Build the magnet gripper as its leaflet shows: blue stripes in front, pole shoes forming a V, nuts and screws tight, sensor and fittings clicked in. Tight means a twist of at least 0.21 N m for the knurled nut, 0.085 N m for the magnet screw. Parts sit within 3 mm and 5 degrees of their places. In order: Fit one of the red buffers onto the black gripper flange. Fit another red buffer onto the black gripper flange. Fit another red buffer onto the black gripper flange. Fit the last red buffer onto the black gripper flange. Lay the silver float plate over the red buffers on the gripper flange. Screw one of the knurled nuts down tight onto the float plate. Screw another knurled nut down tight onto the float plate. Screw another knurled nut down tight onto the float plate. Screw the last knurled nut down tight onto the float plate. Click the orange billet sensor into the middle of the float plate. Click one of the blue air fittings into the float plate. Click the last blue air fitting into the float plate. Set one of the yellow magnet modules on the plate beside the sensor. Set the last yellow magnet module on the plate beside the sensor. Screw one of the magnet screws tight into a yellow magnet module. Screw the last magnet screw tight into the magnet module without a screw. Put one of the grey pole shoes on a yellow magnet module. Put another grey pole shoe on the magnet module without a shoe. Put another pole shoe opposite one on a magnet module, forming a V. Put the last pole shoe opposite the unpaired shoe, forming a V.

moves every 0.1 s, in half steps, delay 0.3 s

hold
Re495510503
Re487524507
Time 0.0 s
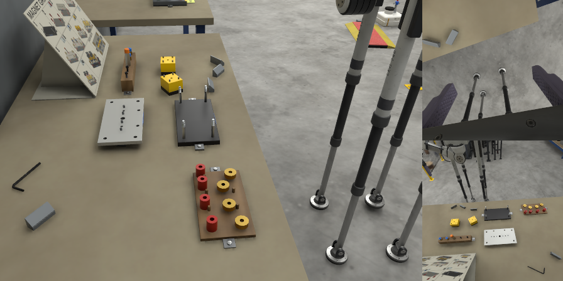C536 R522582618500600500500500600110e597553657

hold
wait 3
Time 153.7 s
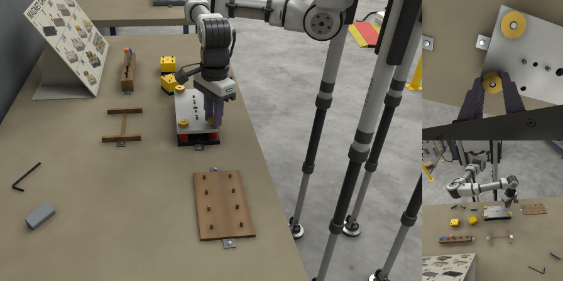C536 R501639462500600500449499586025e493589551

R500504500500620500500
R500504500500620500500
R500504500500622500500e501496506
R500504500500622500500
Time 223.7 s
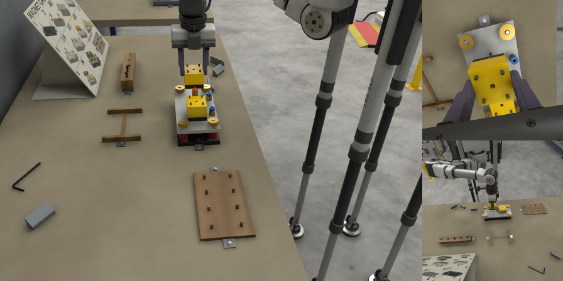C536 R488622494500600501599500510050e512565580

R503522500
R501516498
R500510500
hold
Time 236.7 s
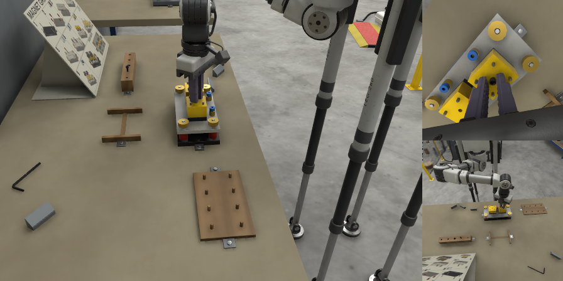C536 R490629474500600500462500408013e501565563

R500500500499384502500
R500498500499384502500
R500500500500384500500
R500500500500384500500
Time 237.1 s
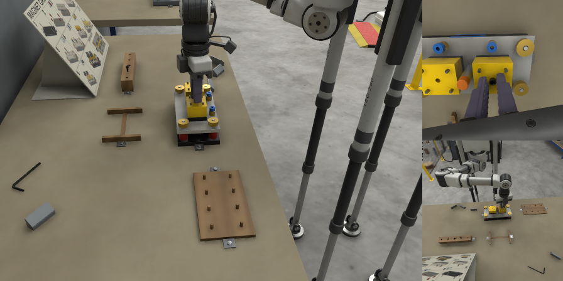C536 R490629474500600500540500408013e500572563

R500500500500384500500
R500498500500382500500
R500498500500382500500
R500500500500384500500
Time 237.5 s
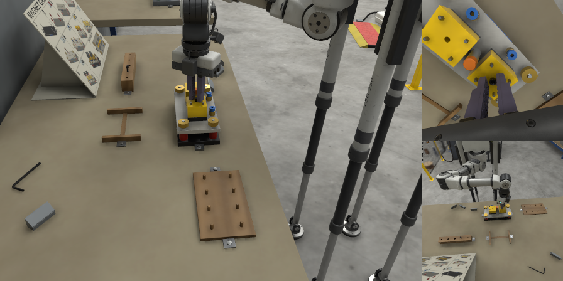C536 R490629474500600500590500456013e499577563

R500500500500384500500
R500500500500384500500e495528496
R500500500500384500500e497518497
R500500500500384500500e502488501
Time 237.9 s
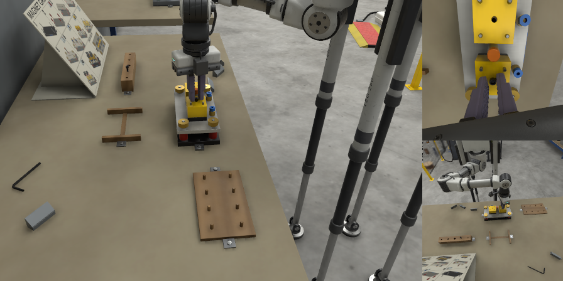C536 R490629474500600500590500544013e498581563

R500498500500384500500
R500498500500384500500
R500500500500384500500
R500500500500384500500e500502500
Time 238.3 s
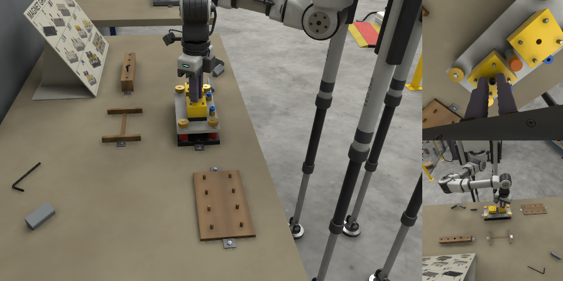C536 R490628474500600500531500595013e498583562

R501500498500384500500e503478503
R500498500500390500500
R500498500500428500500
R500502500500470500500
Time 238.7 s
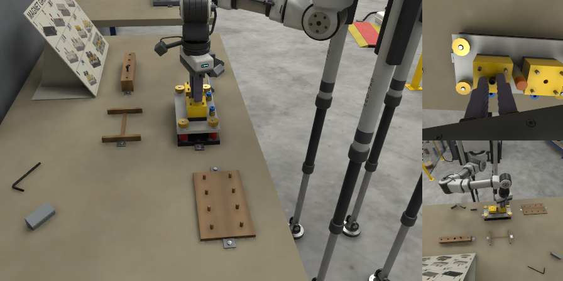C536 R490628474500600500453500588013e497584562

hold
R500500500500500500487
hold
hold
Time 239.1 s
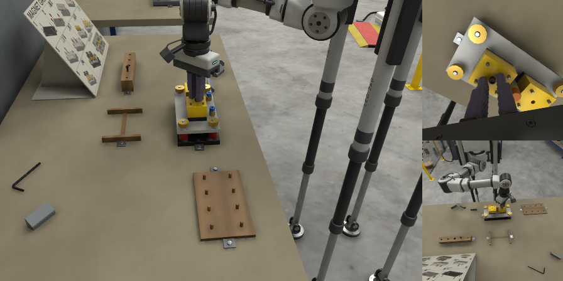C536 R490628474500600500421500561013e498582562

hold
R500500500500508500500
R500500500500546500500
R500500500500588500500
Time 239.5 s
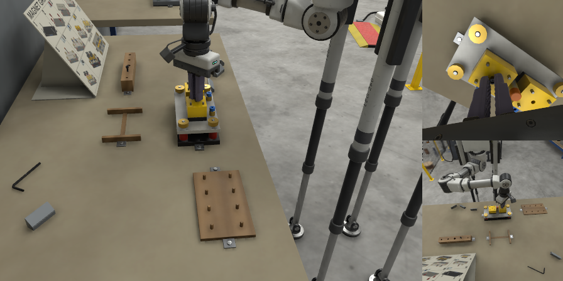C536 R490628474500600500421500561008e498582562

R500500500500612500500
R500500500500616500500
R500500500500616500500
R500500500500618500500
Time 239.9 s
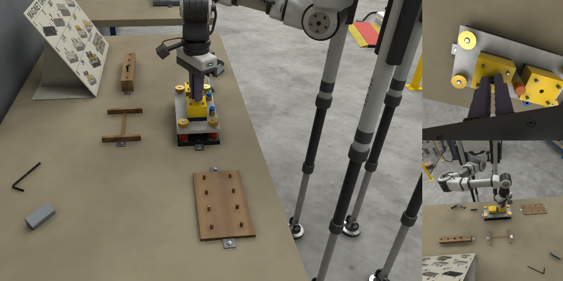C536 R490628474500600500450500587007e498580563

R500500500500618500500
R500500500500618500500
R500500500500618500500
R500500500500618500500
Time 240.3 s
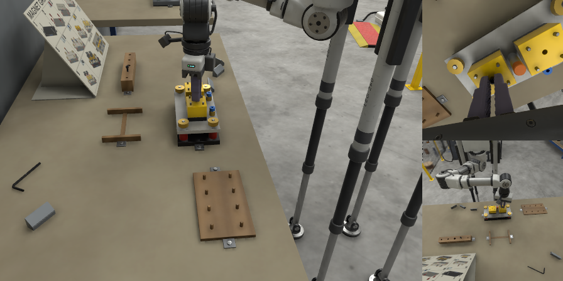C536 R490628474500600500529500596007e499575563

R500500500500618500500
R500500500500618500500
R500500500500616500500
R500500500500616500500
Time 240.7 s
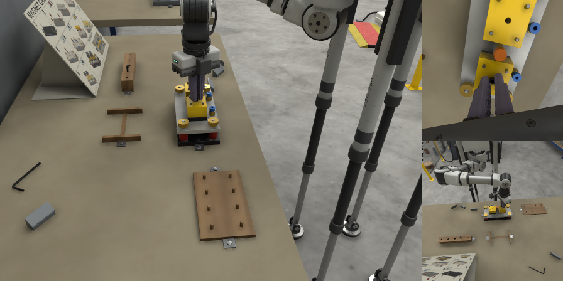C536 R490628474500600500589500545007e500569563

R500500500500618500500e507478498
R500500500500618500500e499504502
R500500500500618500500
R500500500500618500500e501492498
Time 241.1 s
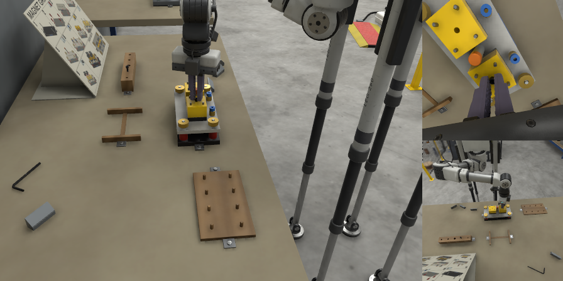C536 R490628474500600500594500466007e502563563

R500500500500618500500e499504502
R500500500500616500500
R500500500500616500500e499504502
R500500500500618500500e499504502
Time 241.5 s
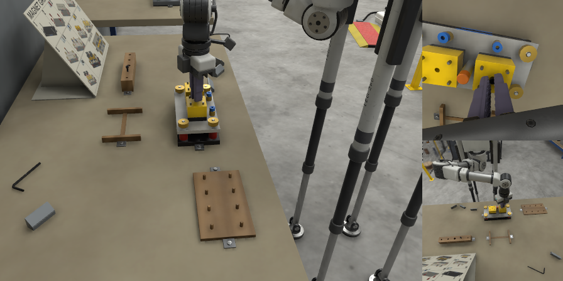C536 R490628474500600500539500408007e503561562

R500500500498618499500
R500500500500618500500e499506502
R500500500500618500500e497506500
R500500500501610498510
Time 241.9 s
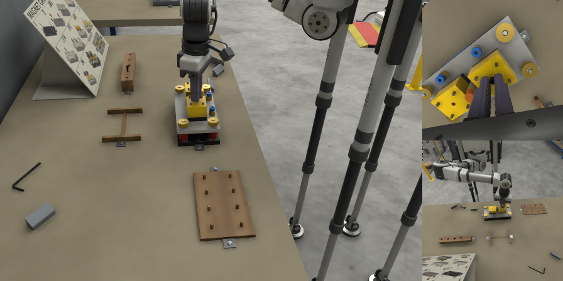C536 R490628474500600500460500408007e502562562

R500500500500572500506
R500500500500530500500
hold
hold
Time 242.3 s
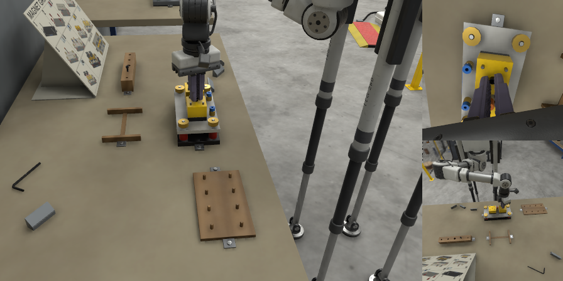C536 R490628474500600500408500462007e502561562

hold
R500500500500500500500
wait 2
R500500500500456500500
R500500500500410500500
R500500500500386500500
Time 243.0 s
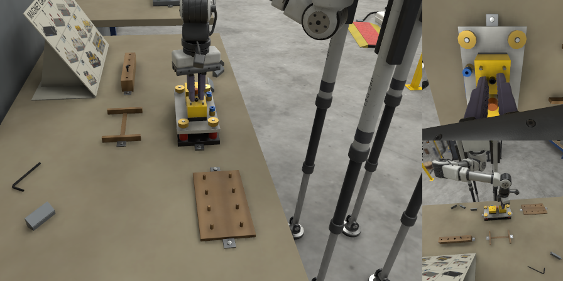C536 R490628474500600500405500467013e503560562

R500500500500384500500e489540504
R500500500500384500500
R500500500500384500500
R500500500500384500500
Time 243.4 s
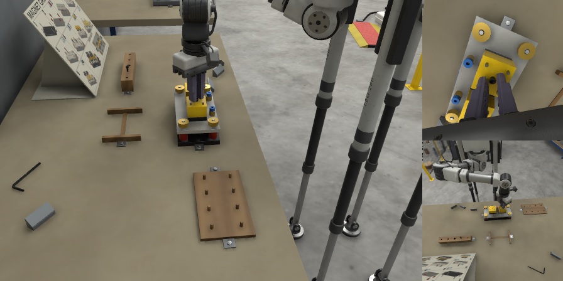C536 R490628474500600500432500427013e502564563

R500500500500384500500
R500502500500384500500
R500502500500384500500
R500500500500382500500
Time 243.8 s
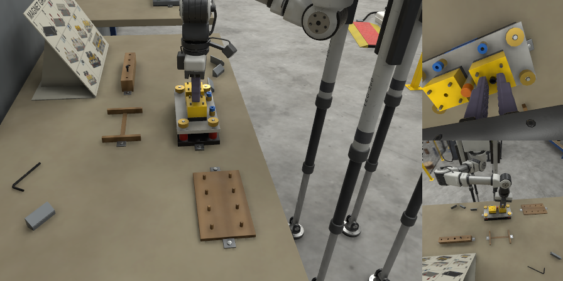C536 R490628474500600500505500400013e500571563

R500498500499382502500
R500500500500384500500e494530498
R500502500500384500500
R501500498500384500500
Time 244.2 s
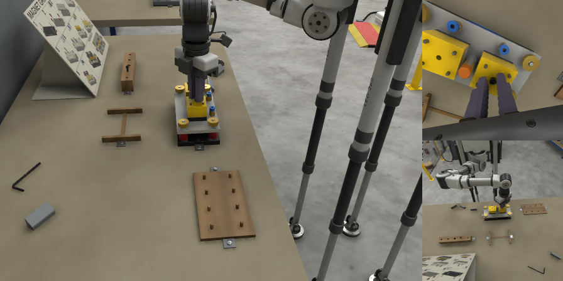C536 R490629474500600501576500435013e499576563

R500500500500384500500
R500500500500384500500
R500500500500384500500
R500500500500384500500e502490501
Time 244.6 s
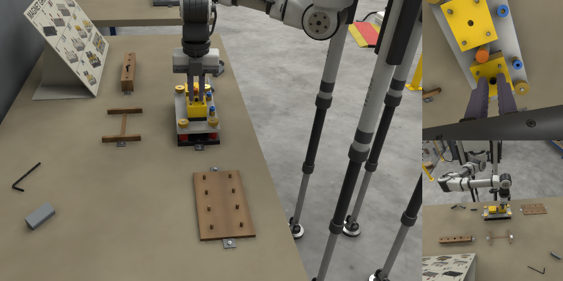C536 R490629474500600500600500509013e498581563

R500500500500384500500
R500500500500384500500
R500500500500384500500
R500500500500384500500
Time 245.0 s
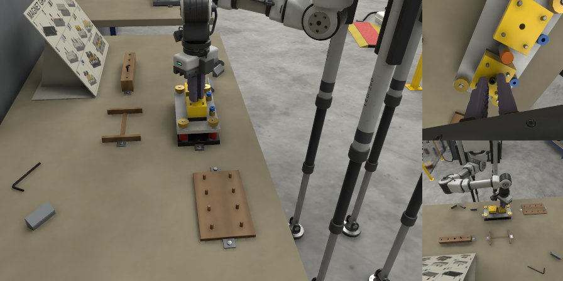C536 R490629474500600500562500578013e498583562

R500500500500384500500e503482503
R500500500500384500500
R499500502500390500500
R500500500500428500500
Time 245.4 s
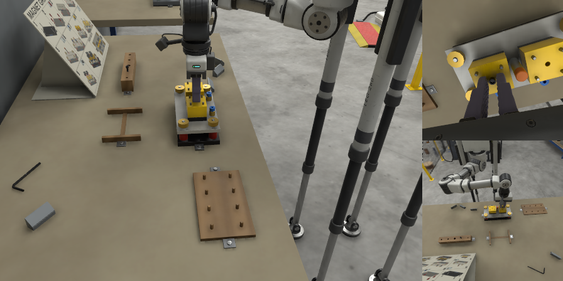C536 R490629474500600500487500599013e497585562

R500500500500470500500
hold
R500500500500500500486
hold
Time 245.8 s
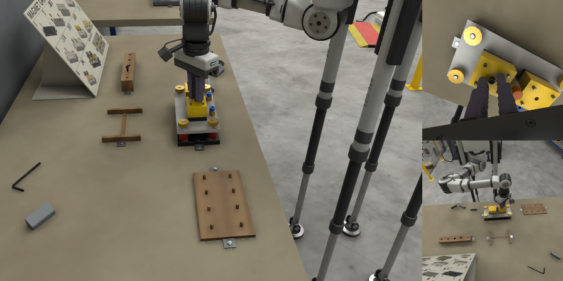C536 R490629474500600500426500567013e498583563

hold
hold
hold
R500500500
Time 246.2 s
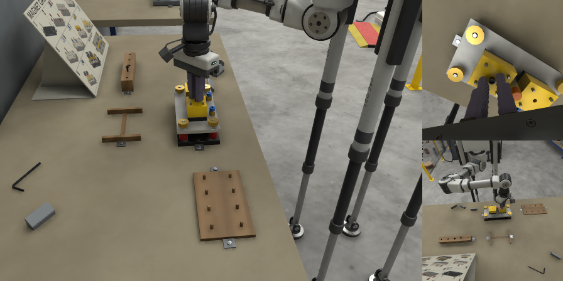C536 R490629474500600500424500565008e498584562

R500500500500508500500
R500500500500544500500
R500500500500586500500
R500500500500610500500
R500500500500616500500
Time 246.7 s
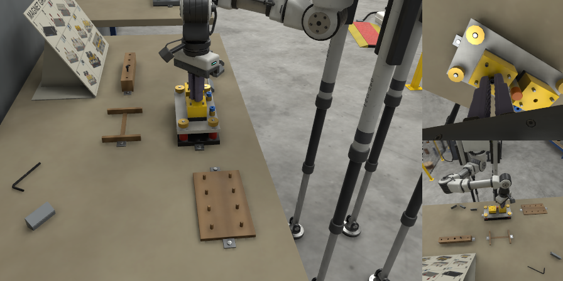C536 R490629474500600500426500567008e498583562

R500500500500616500500
R500500500501616498500
R500500500501616498500
R500500500500616500500
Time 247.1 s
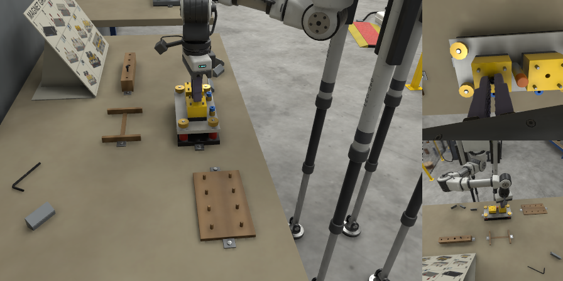C536 R490629474500600500483500599008e498580563

R499500502500616500500
R500500500500616500500
R500500500500616500500
R500500500502616501500
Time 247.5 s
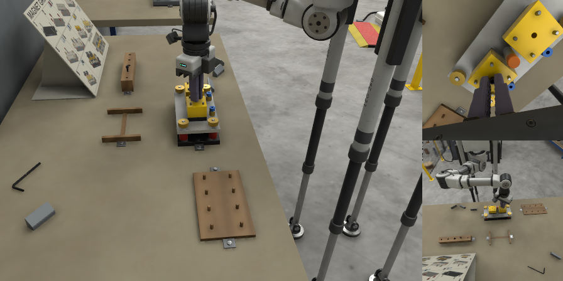C536 R490629474500600500559500580008e499574563

R500500500500616500500
R500500500500616500500
R500500500500616500500
R500500500501618498500
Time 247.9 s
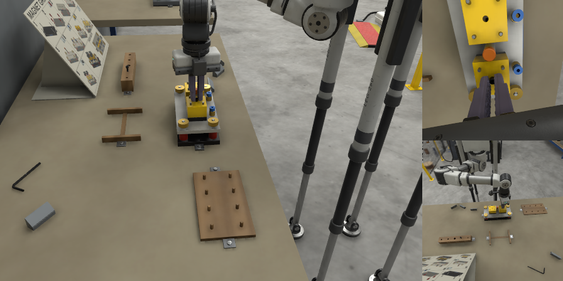C536 R490629474500600500599500513008e501568563

R500500500501616498500e500496500
R500502500500616500500e497506500
R500502500500616500500e500502500
R500502500500616500500e499506502
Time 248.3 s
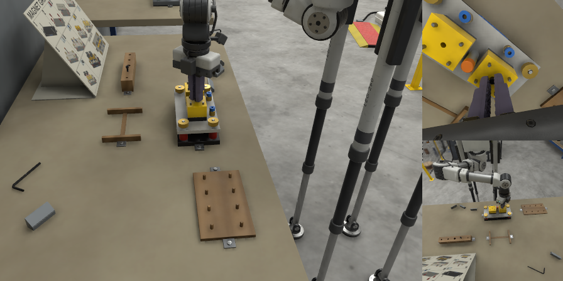C536 R490629474500600500578500437008e503561562

R500502500500616500500
R500502500500616500500e501494498
R500502500501616498500e498502499
R500502500501616498500e498502499
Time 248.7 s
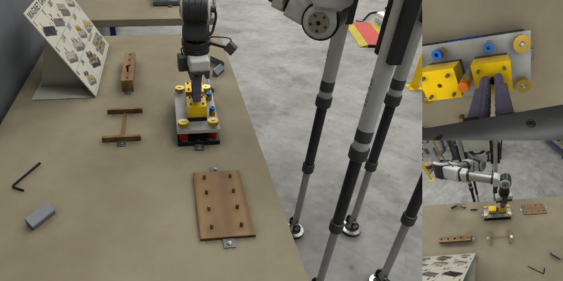C536 R490629474500600500509500400008e502562563

R500502500500616500500
R500502500500610500510
R500502500500572500506
R500502500500530500500
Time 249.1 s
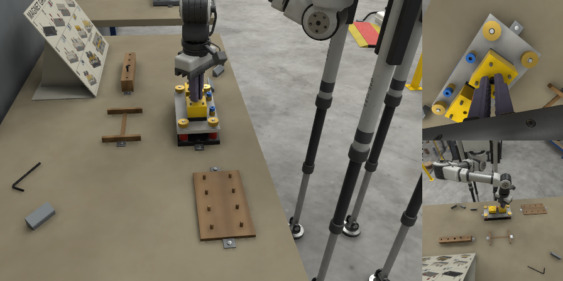C536 R490629474500600500435500424008e503562562

hold
hold
hold
hold
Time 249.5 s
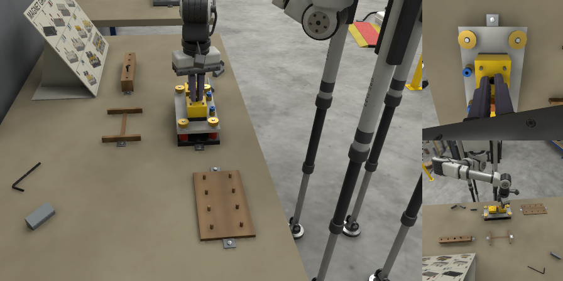C536 R490629474500600500405500467007e504557562

hold
R500498500500456500500e493520502
R500498500500410500500
R500500500500386500500
R500500500500384500500
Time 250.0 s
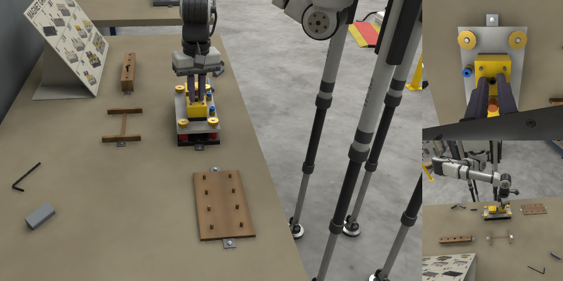C536 R490629474500600500406500467014e504557562

R500500500500384500500
R500500500500384500500
R500500500500384500500
R500500500500384500500
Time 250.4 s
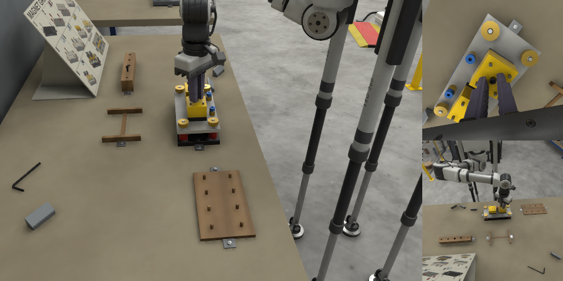C536 R490629474500600500448500415014e502564563

R500500500500384500500e490538500
R500500500499384502500
R500500500499384502500
R500500500500384500500
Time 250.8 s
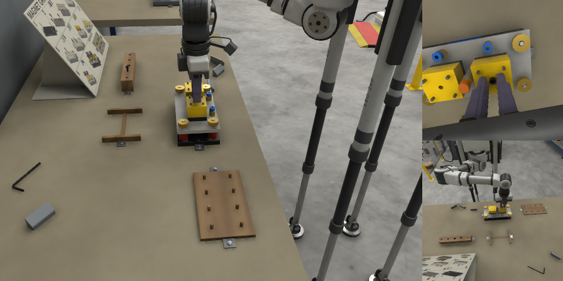C536 R490629474500600500525500403014e500570563

R500500500500384500500
R500502500500384500500
R499500502500384500500
R500500500500382500500
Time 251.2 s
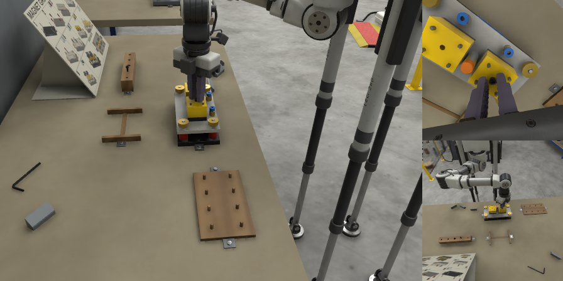C536 R490629474500600500587500451014e499576563

R500500500500382500500
R500500500500384500500
R500500500500384500500
R500500500500384500500
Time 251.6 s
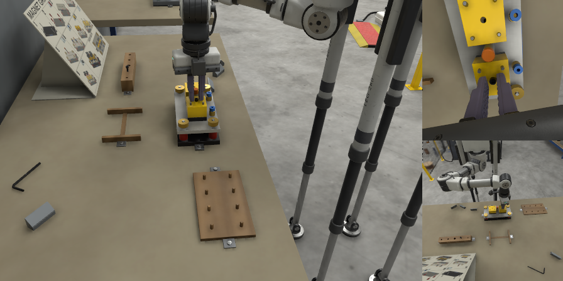C536 R490629474500600500596500529014e498580563

R501500498500384500500e502488501
R500500500500384500500
R500498500500384500500
R500500500500384500500
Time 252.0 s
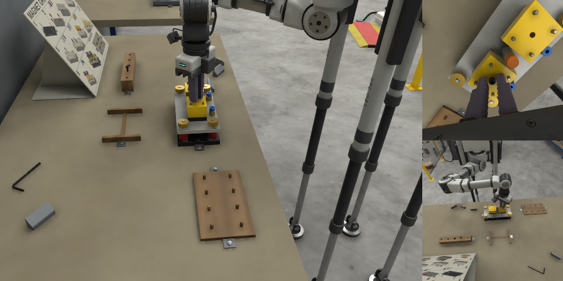C536 R490629474500600500545500589014e498584562

R500500500500384500500e498508499
R500500500500390500500e503480503
R500500500500428500500
R500500500500470500500
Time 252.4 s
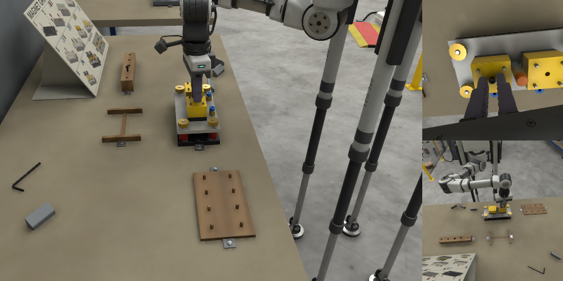C536 R490629474500600500467500594014e497584562

hold
R500500500500500500486
hold
hold
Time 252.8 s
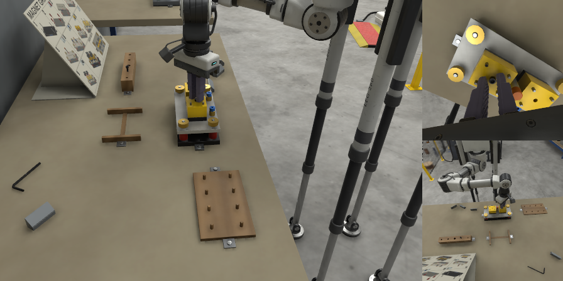C536 R490629474500600500424500565014e498581563

hold
R500500500500508500500
R500500500500546500500
R500500500500586500500
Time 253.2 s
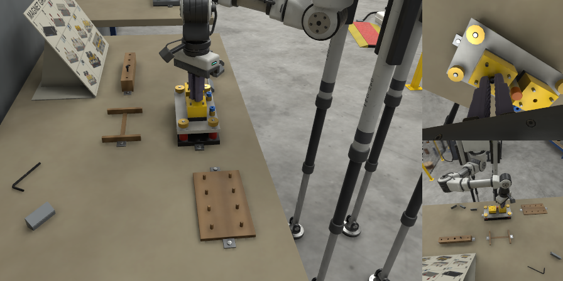C536 R490629474500600500424500565008e498581563

R500500500500610500500
R500500500500616500500
R500500500500618500500
R500500500500616500500
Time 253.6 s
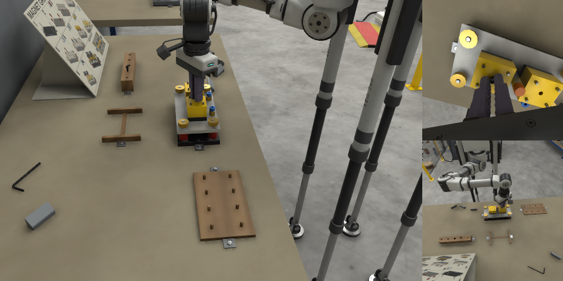C536 R490629474500600500438500579007e498580563

R499500502500616500500
R499500502500616500500
R499500502500618500500
R499500502500618500500
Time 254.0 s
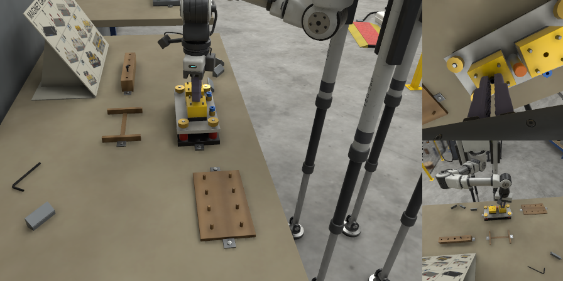C536 R490629474500600500523500597007e499574563

R499500502500616500500
R499500502500616500500
R500500500501616498500
R500502500501616498500
